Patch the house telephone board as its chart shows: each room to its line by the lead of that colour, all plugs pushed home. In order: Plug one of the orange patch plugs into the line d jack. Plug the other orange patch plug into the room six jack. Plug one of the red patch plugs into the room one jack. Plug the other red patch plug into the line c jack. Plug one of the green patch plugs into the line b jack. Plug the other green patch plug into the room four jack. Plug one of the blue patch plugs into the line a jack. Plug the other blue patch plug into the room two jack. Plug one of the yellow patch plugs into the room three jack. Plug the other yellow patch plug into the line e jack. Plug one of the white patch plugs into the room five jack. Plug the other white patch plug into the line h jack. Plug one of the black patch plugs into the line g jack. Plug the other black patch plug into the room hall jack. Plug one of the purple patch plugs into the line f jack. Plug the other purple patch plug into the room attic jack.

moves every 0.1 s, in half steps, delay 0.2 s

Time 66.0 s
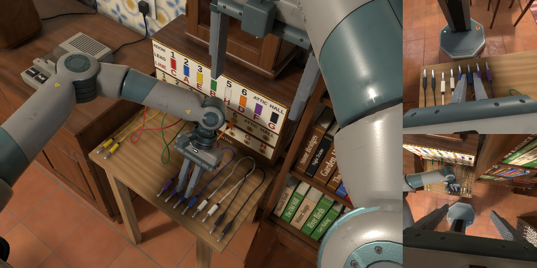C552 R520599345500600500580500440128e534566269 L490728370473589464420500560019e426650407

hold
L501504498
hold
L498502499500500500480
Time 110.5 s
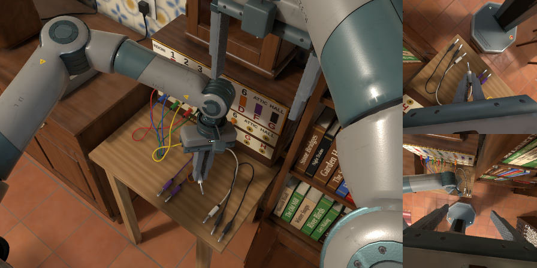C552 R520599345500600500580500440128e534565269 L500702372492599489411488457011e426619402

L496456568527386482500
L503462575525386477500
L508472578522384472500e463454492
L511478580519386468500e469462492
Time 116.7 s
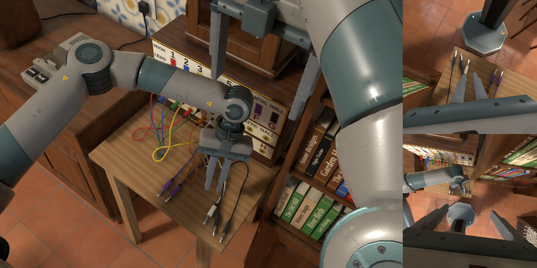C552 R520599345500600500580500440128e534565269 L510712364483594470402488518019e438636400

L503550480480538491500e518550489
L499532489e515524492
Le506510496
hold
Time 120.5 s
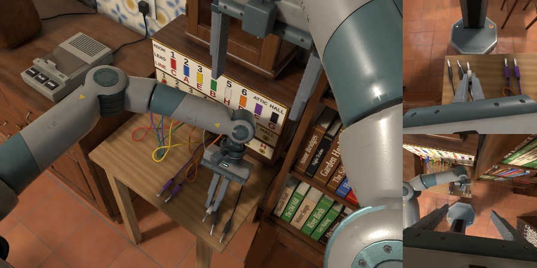C552 R520599345500600500580500440128e534565268 L511727360477590463412498548011e443652399

L535464520541394509500
L539472523539392504500
L540480526536390499500
L539484528533388496500e505438485
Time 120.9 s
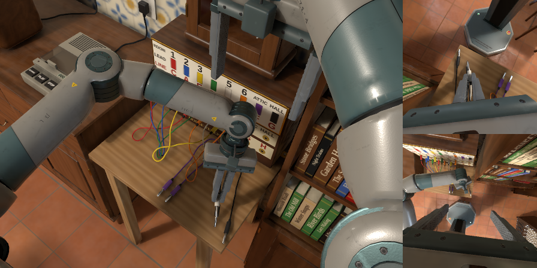C552 R520599345500600500580500440128e534565268 L515719362487596475401485497011e442639398

L539488530528386491500
L536490531525386487500
L535492533522386484500
L534492532520388479500
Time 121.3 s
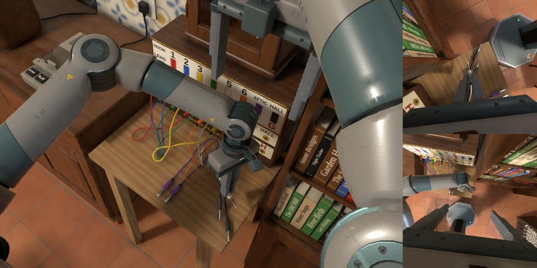C552 R520599345500600500580500440128e534565269 L522716366499599489423492437011e443628396

L533494534516388476500
L532494536512388470500
L531498540509388467500e508466484
L530498542506390462500
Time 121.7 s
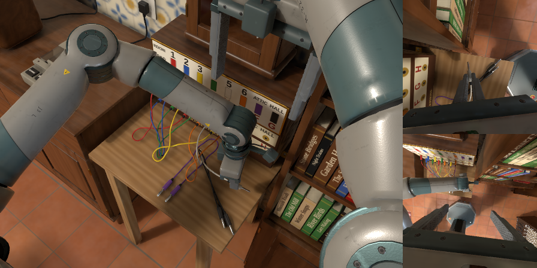C552 R520599345500600500580500440128e534565269 L527715372511599505476507403011e444620394

L530500542503392459500
L532500544501394454500
L532502544496404454500
L532504544497420459500
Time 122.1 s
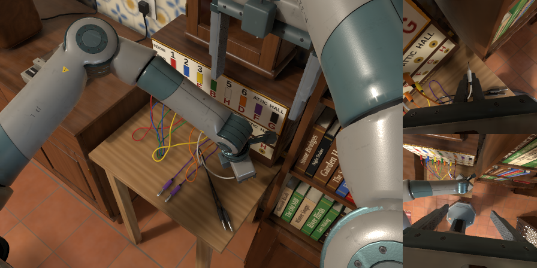C552 R520599345500600500580500440128e534565269 L533716379522595520538510408011e445615391

L532506542497446472500
L527506539
L518504527
hold
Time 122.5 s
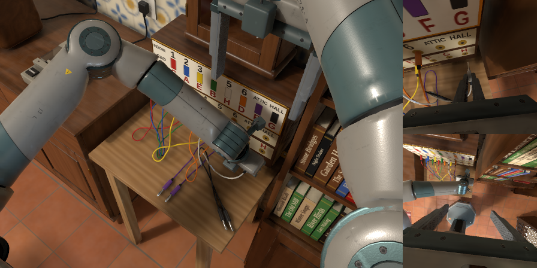C552 R520599345500600500580500440128e534565269 L538717386531590531577495436011e446617391

L503498503
hold
hold
hold
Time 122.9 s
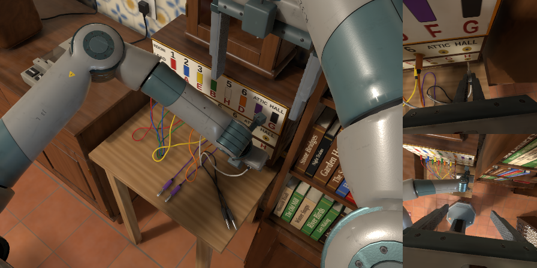C552 R520599345500600500580500440128e534565268 L540717390532589532580493440011e446619391

L501498503
L506498506
L509498509
L509498511e508504496
L509498511
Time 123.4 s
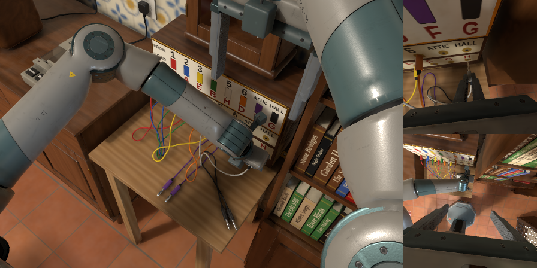C552 R520599345500600500580500440128e534565268 L541717390532589532580493440011e447619391

L507498511
hold
hold
hold
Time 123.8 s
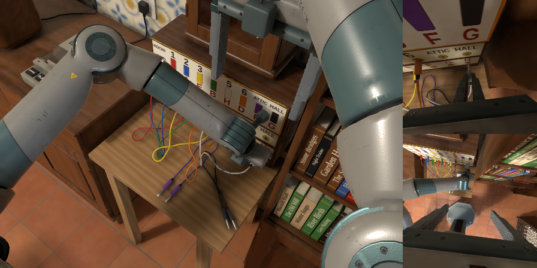C552 R520599345500600500580500440128e534565268 L543717392532589532580493440011e447619391

hold
L506496508
L513496517
L521496526
L523498531
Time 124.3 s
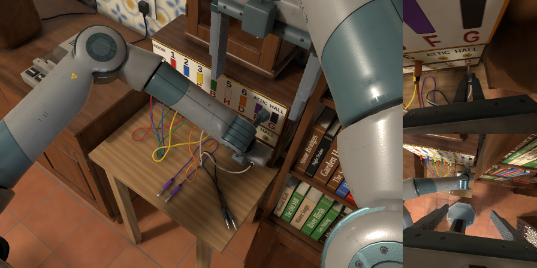C552 R520599345500600500580500440128e534565268 L543717393532589532580493440011e448620391

L525498532
L523496531
L519496525
hold
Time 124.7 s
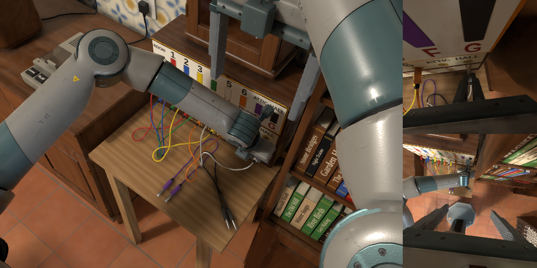C552 R519599345500600500580500440128e534565269 L546717397531590531580494440011e449622391

hold
hold
hold
L506496508
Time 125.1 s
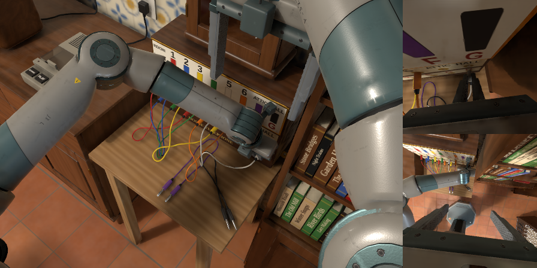C552 R519599345500600500580500440128e534565269 L547717397530590531580494440011e449623391

L501496503504500495510
L500496500504500495509
hold
hold
L495490496
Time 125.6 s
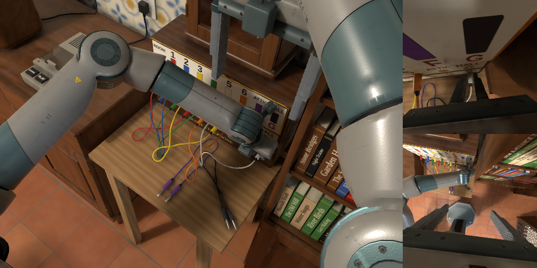C552 R520599346500600500580500440128e534565269 L547717398531590532580493440020e449623391

L488474485
L477456473500504500500
L463444452501528511500e472454503
L452448435499556523500e464456507
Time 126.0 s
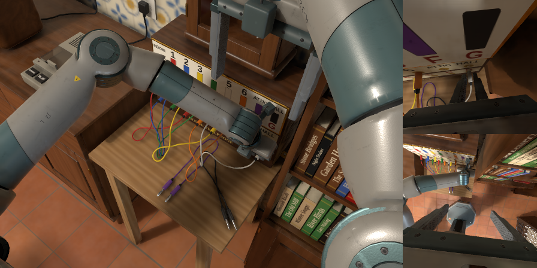C552 R520599345500600500580500440128e534565268 L546716397532589532580493440020e448620391

L448466423496584530500
L450484422496602532500
L455502426492614529500
L456512429492620525500
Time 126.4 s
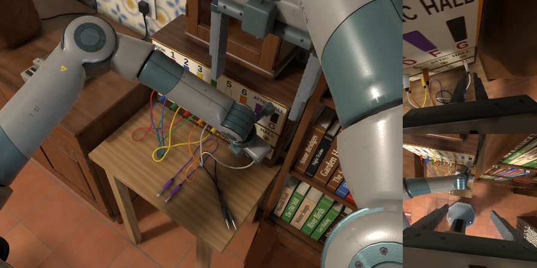C552 R520599345500600500580500440128e534565268 L539708387530593522558500418020e441614393

L458516429488622517500
L460516432486622510500
L460514432484620503500
L458514431484620497500e478574528
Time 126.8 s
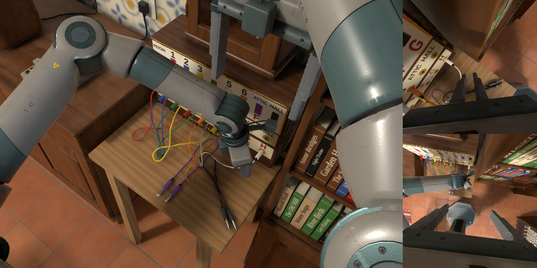C552 R520599345500600500580500440128e534565268 L532710375525597499495500400020e436622399

L456514430483620488500e474578527
L456516429481618481500e480582523
L460528438479608476500e480594521
L466542449480594477500
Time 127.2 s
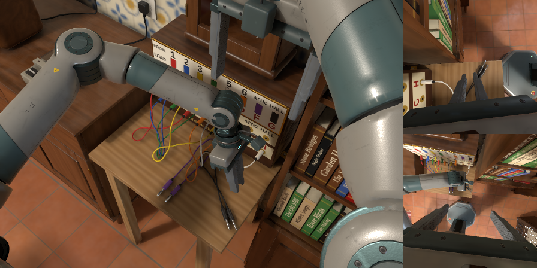C552 R520599345500600500580500440128e534565268 L526712364518595476433494426020e432634403

L477550467485568480500
L487546481490544486500
L494532492
L497516495497510497500
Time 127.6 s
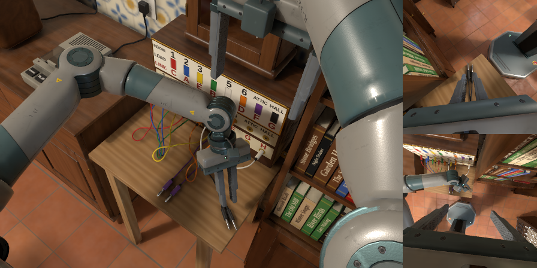C552 R520599345500600500580500440128e534565268 L521719357513590459406499467020e430647405

L499504497
hold
hold
hold
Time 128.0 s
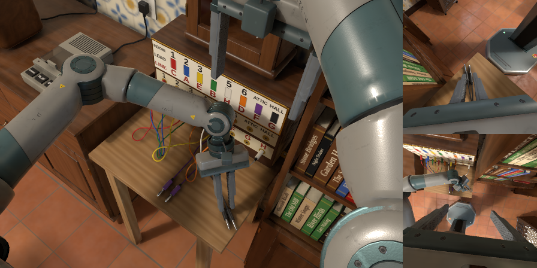C552 R520599345500600500580500440128e534565268 L520722356512589456404500474020e430650405

L500502468500498500500
L503508442500496500500
L504520425500496500500
L506530432500496500500
L504534455
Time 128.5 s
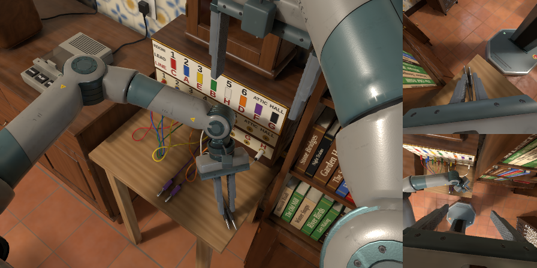C552 R520599345500600500580500440128e534565268 L520723353512589456404500473020e431650405

L502532475500498500500
L499526491
L499520497
L498516499
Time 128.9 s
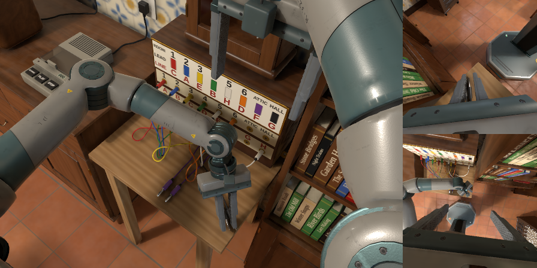C552 R520599345500600500580500440128e534565269 L521728344513589456404500471020e434653403

L500510500
hold
hold
L498500499
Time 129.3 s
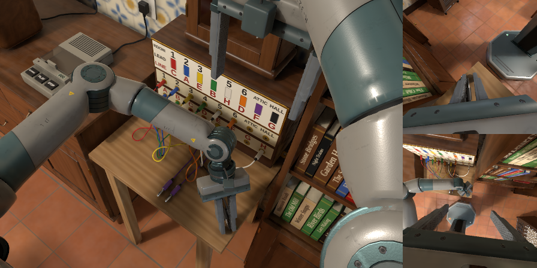C552 R520599345500600500580500440128e534565269 L521731344513589456404500471020e435655403

L499500497500500500480
hold
hold
hold
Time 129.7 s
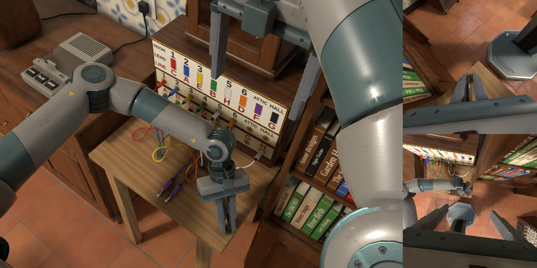C552 R520599345500600500580500440128e534565269 L521732344513589456404500471006e435655403

L496498499500502500500
L489496496500506500500
L481496494500510500500
L473498491501514498500
L475498494500514500515e495498503
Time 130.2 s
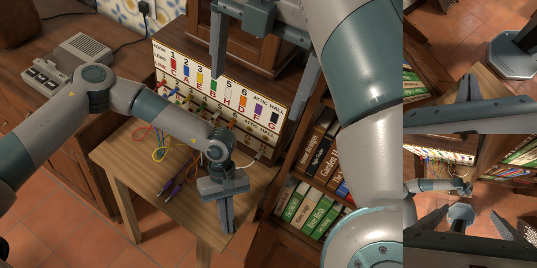C552 R520599345500600500580500440128e534565268 L521732344512589456404500472005e435655403

hold
L491498497500506500500
hold
L499490497
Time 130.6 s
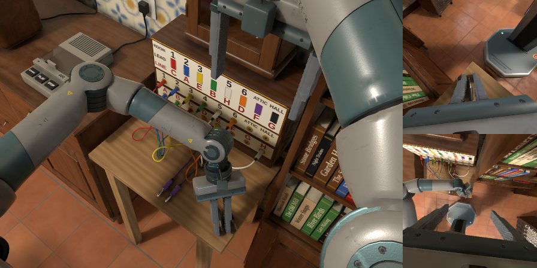C552 R520599345500600500580500440128e534565269 L517731343510589455402500479020e433654404

L498474499
L507458511502496501500
L517450531500490500500
L530454550500484500500
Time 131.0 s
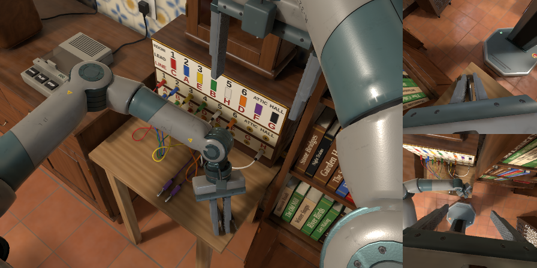C552 R520599345500600500580500440128e534565269 L517730343509589455402500480020e433653404

L536466563500480500500
L534480558500482500500
L525490540
L514496522
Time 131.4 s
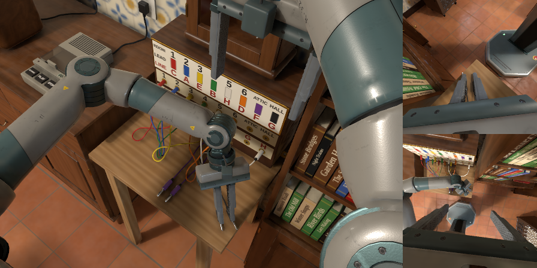C552 R520599345500600500580500440128e534565269 L521723349512589456404500473020e432650404

L506498508
hold
hold
hold
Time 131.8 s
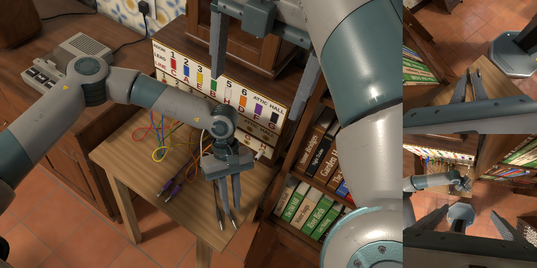C552 R520599345500600500580500440128e534565268 L524722355514589457405500468020e433650404

L499518502500498500500
L501538503500496500500
L501550503
L500546500
L498534499e508516496
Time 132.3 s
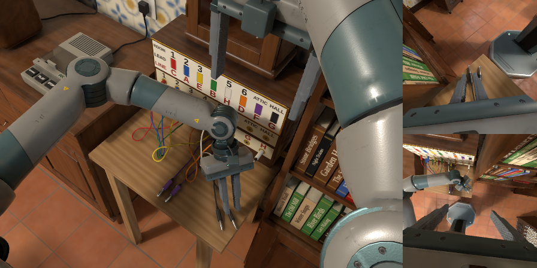C552 R520599345500600500580500440128e534565268 L524726355515589457406500467020e433653404

L498524499e505508497
Le505504497
hold
hold
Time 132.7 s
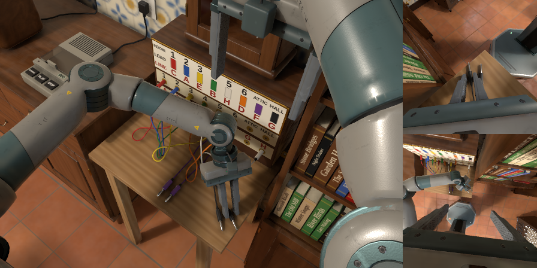C552 R520599345500600500580500440128e534565269 L524732355515589457406500467020e433655404

L499500497502500501480
hold
hold
L499500497500500500500
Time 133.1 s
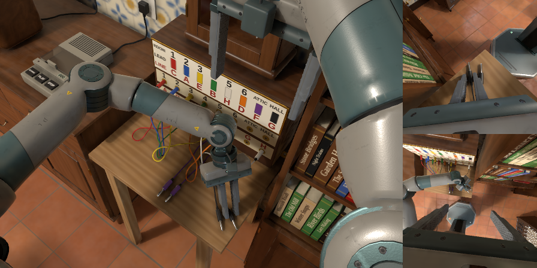C552 R520599345500600500580500440128e534565268 L524732356515589457406500467012e433654404

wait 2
L498474499500496500500
L497446501503488503500
L498408506509464511500
L494386511514436522500
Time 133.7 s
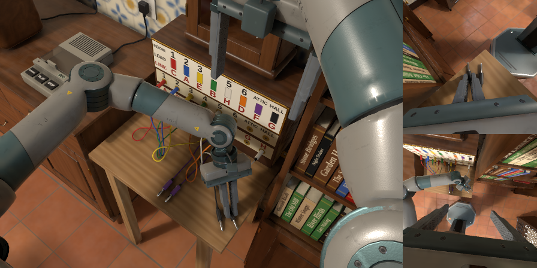C552 R520599345500600500580500440128e534565268 L524732355515589457406500466011e433654404

L492380518518410527500
L487384527521394526500e494348481
L482396536521388520500e487352475
L480404548519384513500e483360469
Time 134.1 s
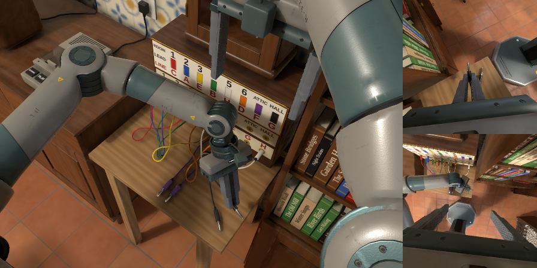C552 R520599345500600500580500440128e534565268 L524716357518593468420495440011e432638404

L482416559517382506500
L490426573516382501500
L501444587515382492500
L512460597515382486500
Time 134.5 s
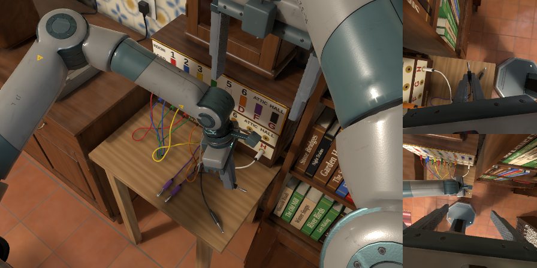C552 R520599345500600500580500440128e534565269 L521700364522597492472498404011e429615400

L521482606514384477500e516452470
L529504609513388473500
L532546601512400470500
L530586586511418472500
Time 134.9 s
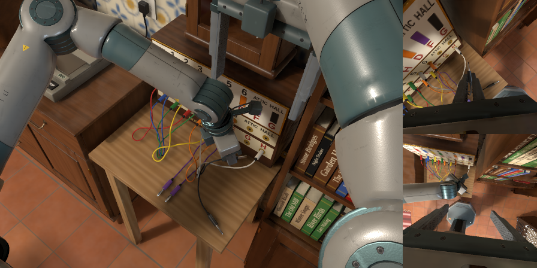C552 R520599345500600500580500440128e534565269 L523693382525595518545505411011e429601393

L526614561509448480500
L521618543506472487500
L515600524e537568508
L510574514e525552506
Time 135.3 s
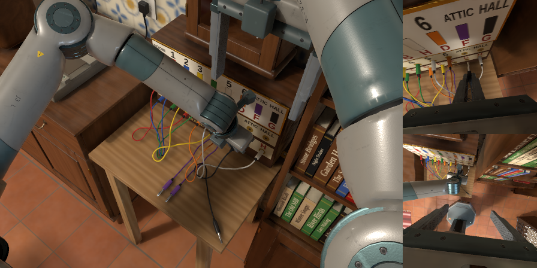C552 R520599345500600500580500440128e534565269 L528703395526590534577501436011e436606393

L506544506e516532503
Le508518503
L500506500
hold
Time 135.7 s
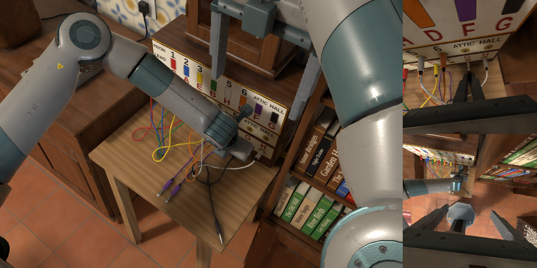C552 R520599345500600500580500440128e534565268 L530717398527589537580500440011e440614394

hold
L501498503
L506496508
L511496512
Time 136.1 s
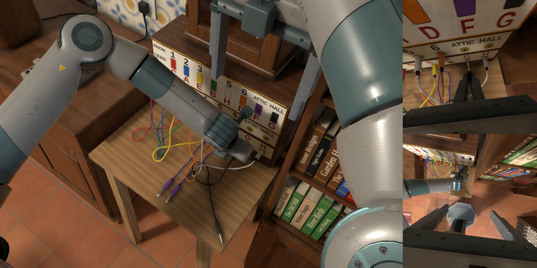C552 R520599345500600500580500440128e534565268 L530718399527589537580500440011e441615394

L513496517
L516498522
L520498528
L523498531
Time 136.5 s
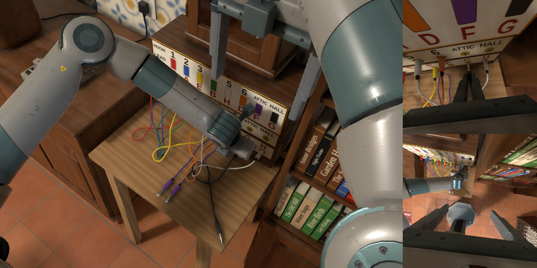C552 R520599345500600500580500440128e534565268 L532718401527589536580500440011e441616394

L523498531
L523498531
L523498531
L519498525
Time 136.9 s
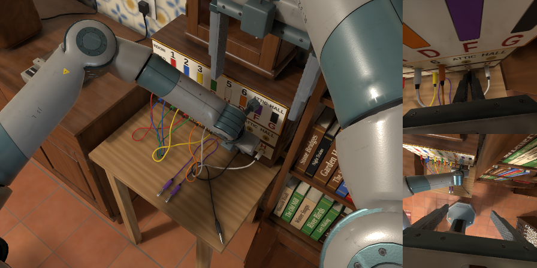C552 R519599345500600500580500440128e534565268 L535718404526590536580501440011e442618394

hold
L511498516
hold
hold
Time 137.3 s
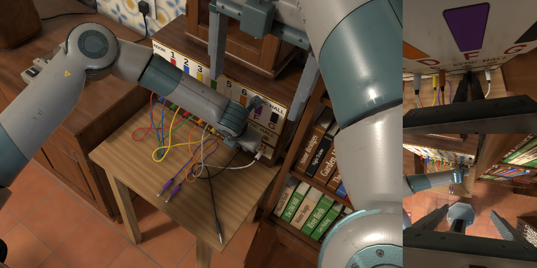C552 R519599345500600500580500440128e534565269 L536718406526590535580501440011e443620394

L506498508
L501498503504500495510e498494499
L500498500504500495508
hold
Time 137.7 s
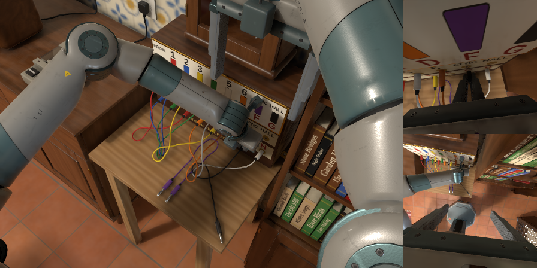C552 R520599345500600500580500440128e534565269 L536718406526590535580501440011e443620394

L496496492501502498500
L494490494
L489472488
L481448475
